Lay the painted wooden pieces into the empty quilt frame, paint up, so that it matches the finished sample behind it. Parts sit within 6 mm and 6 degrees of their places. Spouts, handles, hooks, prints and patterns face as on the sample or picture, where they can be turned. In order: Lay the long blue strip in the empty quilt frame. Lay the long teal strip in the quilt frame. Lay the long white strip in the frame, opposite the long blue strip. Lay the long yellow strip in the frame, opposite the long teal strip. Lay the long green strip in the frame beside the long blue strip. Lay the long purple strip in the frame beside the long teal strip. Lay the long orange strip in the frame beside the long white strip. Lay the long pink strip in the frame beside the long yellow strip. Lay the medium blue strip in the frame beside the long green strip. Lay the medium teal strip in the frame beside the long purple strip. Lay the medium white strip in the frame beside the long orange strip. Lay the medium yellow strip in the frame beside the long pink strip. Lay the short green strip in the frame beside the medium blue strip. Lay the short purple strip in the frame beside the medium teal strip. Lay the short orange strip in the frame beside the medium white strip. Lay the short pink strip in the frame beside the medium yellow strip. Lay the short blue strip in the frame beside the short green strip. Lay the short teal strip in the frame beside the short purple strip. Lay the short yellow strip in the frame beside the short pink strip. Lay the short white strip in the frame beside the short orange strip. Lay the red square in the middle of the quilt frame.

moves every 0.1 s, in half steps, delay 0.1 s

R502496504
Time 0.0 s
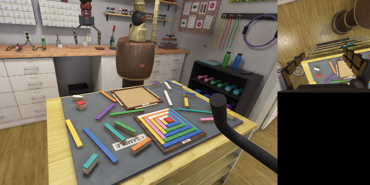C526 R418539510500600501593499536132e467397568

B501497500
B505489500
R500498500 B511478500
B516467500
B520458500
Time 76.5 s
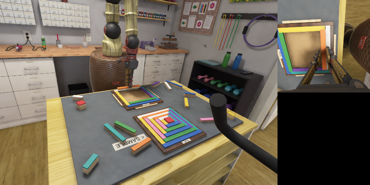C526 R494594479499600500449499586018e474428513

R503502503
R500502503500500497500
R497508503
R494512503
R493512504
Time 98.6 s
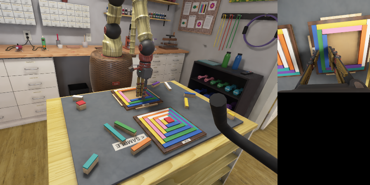C526 R514594443499600500456500590035e484439496

R456490392500550500500
R451496383500556500500
R450496378497560500500
R448496380497560500500
R448496380497560500500
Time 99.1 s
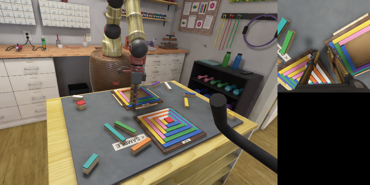C526 R504593415500600501501499600035e478446482

R450496378499560501500
R451498380499558501500
R454500385497554500500
R460502405497546500500
R468500426497538500500
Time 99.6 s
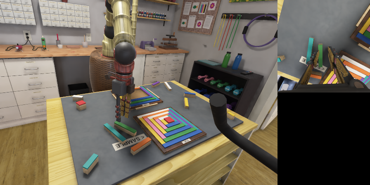C526 R491593383500600501552499585035e471461465

R479500453497526500500
R489498473497514500500
R495496490497506500500
R499496499
hold
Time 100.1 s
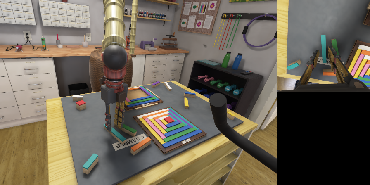C526 R486594370500600501569499572035e469469459

hold
hold
hold
R503496503
hold
R502496504
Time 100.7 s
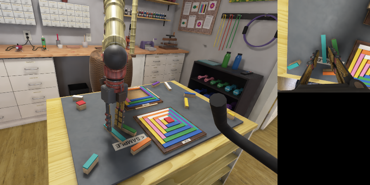C526 R486594370500600500569500572035e469469459

hold
hold
R499514501
R499530501
R499530504
R500514503
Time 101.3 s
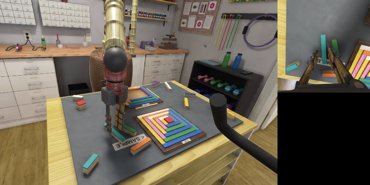C526 R486598370500600500569500572035e469471458

R500502503
hold
hold
hold
R500496500500500500478
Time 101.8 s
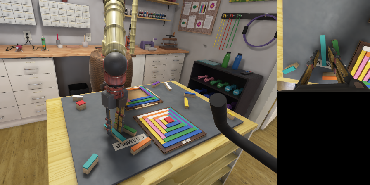C526 R486600370500600500569500572035e469472457

hold
hold
hold
hold
hold
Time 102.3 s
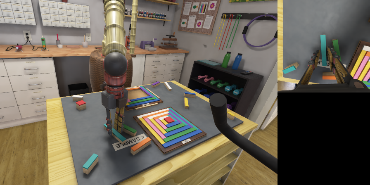C526 R486600370500600500569500572026e469472457

hold
hold
R499494504500500500494
R499486504
R500472508
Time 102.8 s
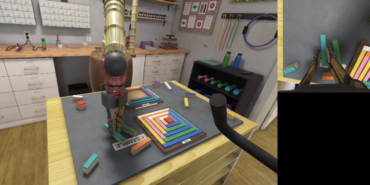C526 R486600370500600501569500572018e469472457

R506450522
R514436543500502500500
R523442569500506500500
R530460591500508500500
R536482611503508500500
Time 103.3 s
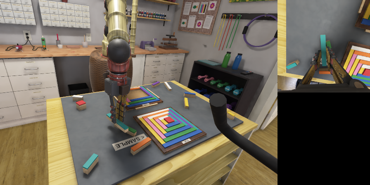C526 R489589378500600500570500571018e470460465

R539492619503508500500
R541496623503510500500
R541496623503510500500
R539496625503510500500
R539498625503510500500
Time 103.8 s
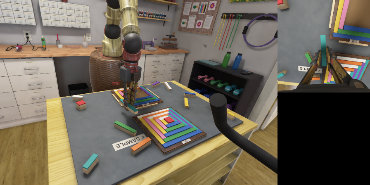C526 R499587409500600500576500565018e475444482

R539498625503510500500
R539498625503510500500
R539496625503510500500
R539498625501510499500
R539504619501508499500
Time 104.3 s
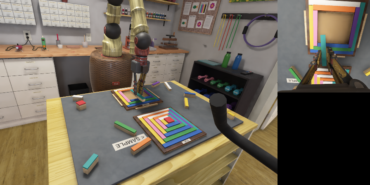C526 R510586442499600500582501558018e480434500

R538510615503508500500
R531516598503508500500
R524518577501506499500
R516514550503504497500
R508506529
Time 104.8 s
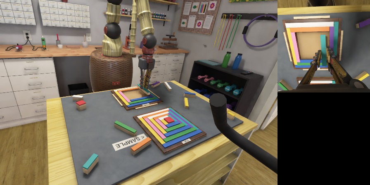C526 R519590469498600500585501552018e485431512

R502500513
R499498504
hold
hold
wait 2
R496496499
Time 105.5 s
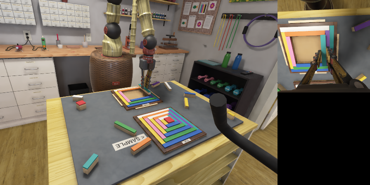C526 R520591473499600501586500551018e486431513

hold
hold
hold
R499506499
R499514499500502500500
R498512496
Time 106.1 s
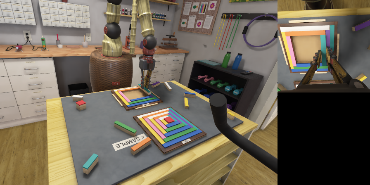C526 R520592472499600501586500551018e486431512

R500504494
R499504499499500499500
R499510501496500499500
R502516504
R502518507
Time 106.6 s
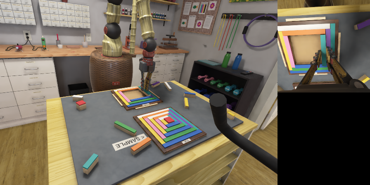C526 R520595472499600500586500550018e487434511

R502512507
R500504503
hold
hold
R499496501500500500540
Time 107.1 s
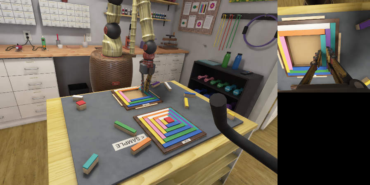C526 R521598472499600500586501550018e489435510

R499494501500500500540
R499494501500500497540
R499496501500500497540
R497496500500500500540
R497494500500500500540
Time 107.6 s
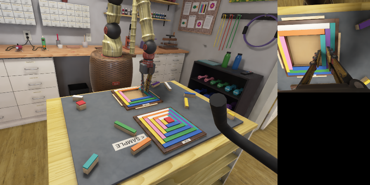C526 R521598472500600500586500550024e489435510

R499490501
R502488507
R513480515500504500500
R526476527500508500500
R545478542500512500500
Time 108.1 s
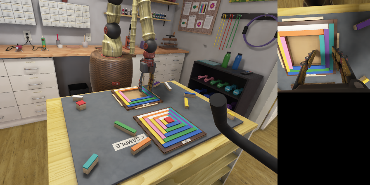C526 R522596473500600500587500550065e489434511

R563486559500514500500
R579492571501518499500
R587496579501520499500
R592498581501522499500
R593498582501522499500
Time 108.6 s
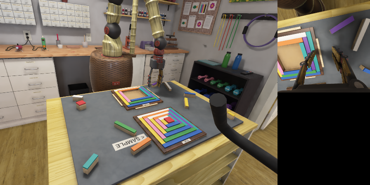C526 R540593489499600499593501537064e497433521

R589500581503522497500
R584502577503520497500
R571504564503518497500
R555506552501514499500
R535504533501508499500
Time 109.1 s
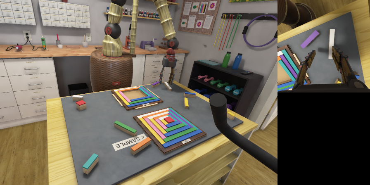C526 R563594509499600499598501519064e509437531

R519502518501504499500
R507498507
hold
hold
hold
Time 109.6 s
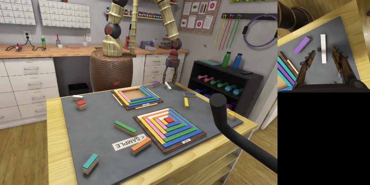C526 R568595513499600500599501515064e513438533

R497512503500502497460
R496522504499502499460
R494522503500500500460
R499508501
R497502500500500500460
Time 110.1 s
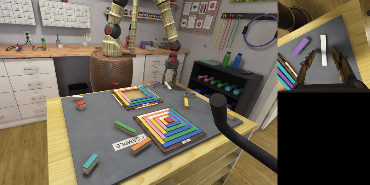C526 R568599514499600500599501514062e515441532

R499498501500500500460
R497496503500500500465
hold
hold
hold
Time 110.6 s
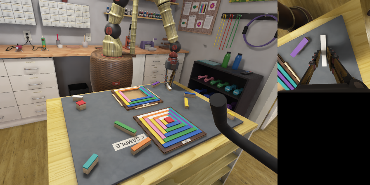C526 R568600514499600500599501514021e515441532

hold
hold
R496488499499500499494
R491478497499502499500
R478460491500510500500
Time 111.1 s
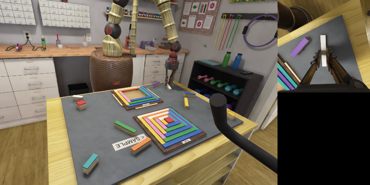C526 R568599514499600500599501514018e515441532

R460448481500518500500
R435452467500528500500
R412468456500538500500
R396484447501548501500
R389494440500554503500
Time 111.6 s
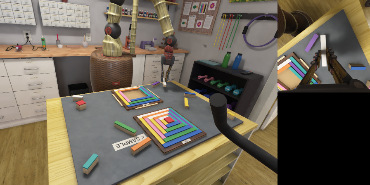C526 R556589507500600500600500494018e502432531

R385498438499554501500
R382498439499554501500
R379498439497556503500
R382500439497556503500
R384502440499554504500
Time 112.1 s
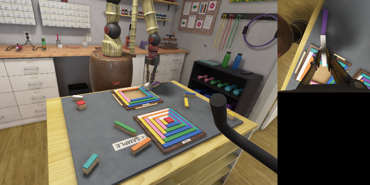C526 R526589491501600501585500447018e486427524

R389504443500552503500
R405506449497544503500
R424508461497534503500
R450506475497524503500
R471502487499514501500
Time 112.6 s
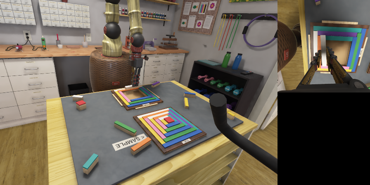C526 R500590477500600500556500417018e475427516

R487500493
hold
hold
hold
R499506501
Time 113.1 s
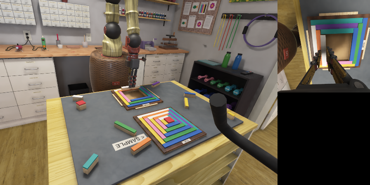C526 R497591475499600500551500414018e474428515

R500514500
R501512501
R503504503
R502502504
R497508503501500499500
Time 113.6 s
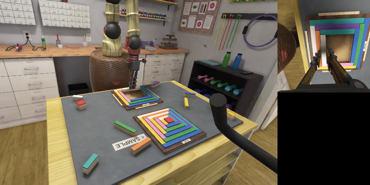C526 R498594475499600500551500414018e475429513

R494516503
R493518504
R493512504
R494506503
hold
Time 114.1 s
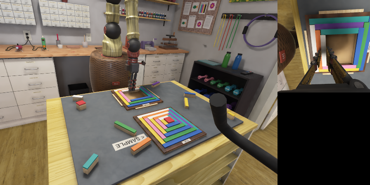C526 R497598475500600501551501414018e476432510

hold
R497498503500500500540
R497496503500500500540
R497496503500500500540
R497496503500500500540
R499496501500500500540
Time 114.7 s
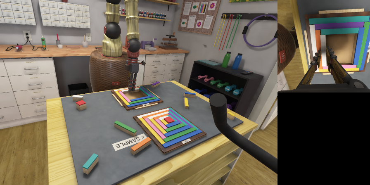C526 R497598476500600500551500414019e476432510

R499494499500500500540
R500492500500500500533
R504488498500498500500
R518480495500494500500
R536474490501490499500
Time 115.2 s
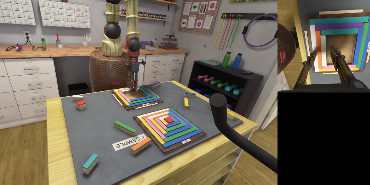C526 R498597476499600500551501414058e476431511

R565478484501482499500
R587486477500476500500
R608492470500472500500
R618494468499470499500
R621496468500468497500
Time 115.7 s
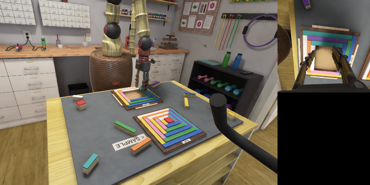C526 R516593470499600501565501424064e485432511

R622496467500468497500
R622496467500468497500
R622496467500466497500
R622496467500466497500
R622496467500468497500
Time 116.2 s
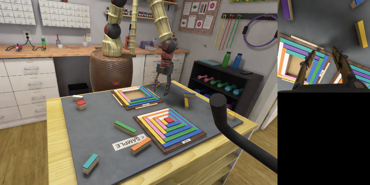C526 R549593461499600501584502447064e502441506

R621498468500470497500
R612502471500470497500
R595506474498474496500
R574506479498480496500
R546502486499486499500
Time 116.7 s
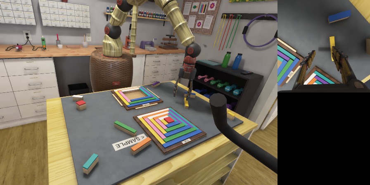C526 R580595453499600501596501472064e518454501

R524500492499492499500
R508498497
hold
hold
hold
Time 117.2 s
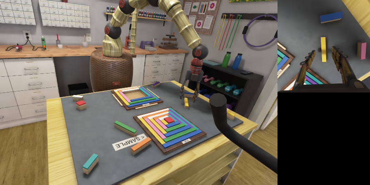C526 R588596451499600500598501478064e522459500

R497510503501500499460
R497522503501500499460
R496520502500500500460
R497508500
hold
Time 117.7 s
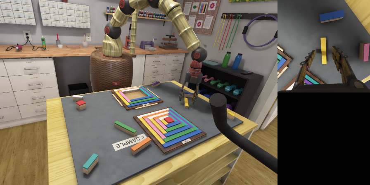C526 R588599451499600501598501478064e523461499

R497498503499500499460
R497496503499500499461
hold
hold
hold
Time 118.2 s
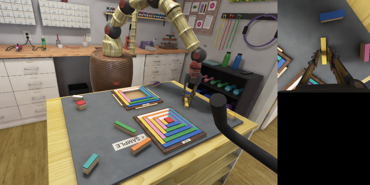C526 R588600451500600500598500478025e523461500

R497496500
hold
R497496500500500500494
hold
hold
R496488502
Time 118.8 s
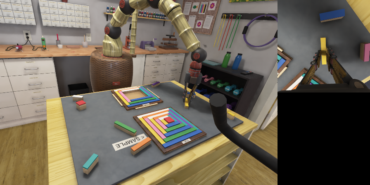C526 R588600451500600500598500478018e523461499

R492476503500498500500
R475458504500494500500
R453446503500490500500
R426450502500486500500
R404466503499480501500
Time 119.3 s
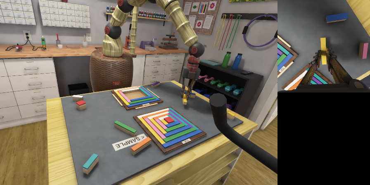C526 R581592451500600500599500484018e519454501

R386484505499474501500
R374492505499472501500
R369496505497470500500
R369496505497470500500
R367496507497470503500
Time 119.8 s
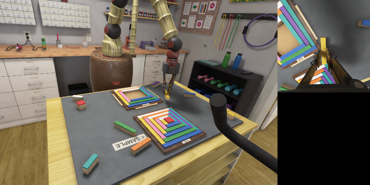C526 R550589452502600498600499508018e502441504

R369496505497470503500
R369498505497470503500
R367498504499472501500
R370500504499472501500
R377502505499472501500
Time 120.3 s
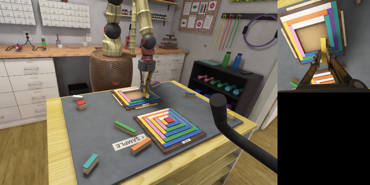C526 R516589453503600496594499534018e483433506

R394506505497476503500
R417506504499482501500
R445504500499488501500
R469502498499494501500
R484500502
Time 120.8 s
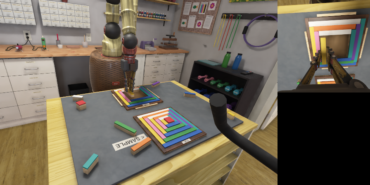C526 R494590454504600496587499550018e471430506

hold
R499496501
R499496501500498500500
hold
hold
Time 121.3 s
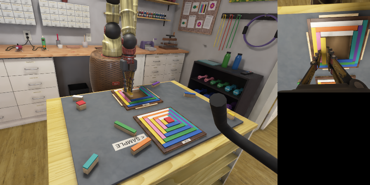C526 R493591454503600496586500551018e471430506

R499508501
R499516501500502500500
R497514503
R496504504
R496502504504500501500
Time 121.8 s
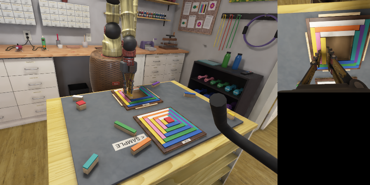C526 R493594454503600496586500550018e472432504

R499504501509500505500
R500512497
R500520497
R494516497501500499500
R493508496
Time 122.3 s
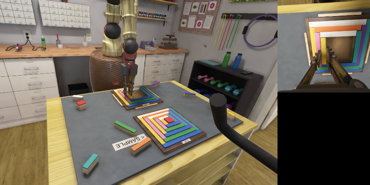C526 R493597454500600500586500550018e474435501

R493502496
R494502500
hold
hold
R497498500499500501540
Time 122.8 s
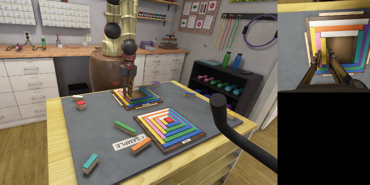C526 R493598453501600501586499550018e473436499

R497496500499500501540
R499496501500500500540
R499496501499500499540
R497496503499500499540
R497494503500500500537
